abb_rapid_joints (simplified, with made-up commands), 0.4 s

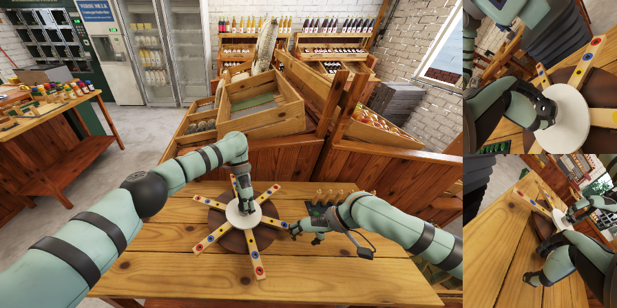R joints 27 68 -34 119 103 -67 -13, 389 -218 890, 0 0 -100, 31 95 0, 42, tips 13 12 105, 17 67 106, 4 67 105. L joints 84 10 -66 42 153 -122 -69, 477 -36 934, 0 -2 -100, 92 38 -1, 31, tips 13 -17 104, 18 -60 105, 3 -61 105. Torso joints 272. Base. Head 1 32. Camera 135 -1 1413, 79 1 -61, 1 -100 0
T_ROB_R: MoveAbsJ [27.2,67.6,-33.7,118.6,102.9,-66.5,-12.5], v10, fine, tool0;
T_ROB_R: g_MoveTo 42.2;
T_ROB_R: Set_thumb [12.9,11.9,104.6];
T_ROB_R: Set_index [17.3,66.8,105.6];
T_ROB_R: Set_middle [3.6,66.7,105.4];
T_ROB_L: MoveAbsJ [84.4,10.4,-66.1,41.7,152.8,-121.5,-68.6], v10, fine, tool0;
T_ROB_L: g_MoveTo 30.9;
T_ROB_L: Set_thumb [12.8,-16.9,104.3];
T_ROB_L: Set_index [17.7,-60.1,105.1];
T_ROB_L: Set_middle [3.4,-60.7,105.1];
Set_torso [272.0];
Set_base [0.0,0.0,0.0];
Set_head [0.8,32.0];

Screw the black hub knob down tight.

T_ROB_R: MoveAbsJ [27.3,67.6,-33.7,118.5,102.9,-66.5,-12.5], v10, fine, tool0;
T_ROB_R: g_MoveTo 42.5;
T_ROB_R: Set_thumb [13.1,12.0,104.6];
T_ROB_R: Set_index [17.2,66.9,105.6];
T_ROB_R: Set_middle [3.6,66.0,105.4];
T_ROB_L: MoveAbsJ [83.1,12.8,-65.7,46.3,149.9,-116.2,-65.8], v50, fine, tool0;
T_ROB_L: g_MoveTo 18.3;
T_ROB_L: Set_thumb [12.8,-15.8,104.3];
T_ROB_L: Set_index [17.7,-61.1,105.2];
T_ROB_L: Set_middle [3.3,-61.7,105.1];
Set_base [0.0,-0.1,0.0];
